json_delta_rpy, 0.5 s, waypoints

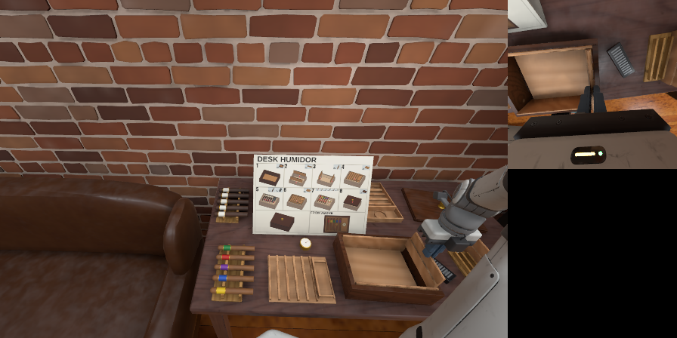R 459 -215 134, -1 -4 -100, 22 -97 4, 5. Base. Camera 5 175 707, 74 22 -64, 29 -96 0

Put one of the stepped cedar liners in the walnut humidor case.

{"arm": {"position": {"x": 0.4, "y": -2.4, "z": -34.4}, "rotation": {"roll": -0.5, "pitch": -0.8, "yaw": 0.0}, "grip": 0.00}}
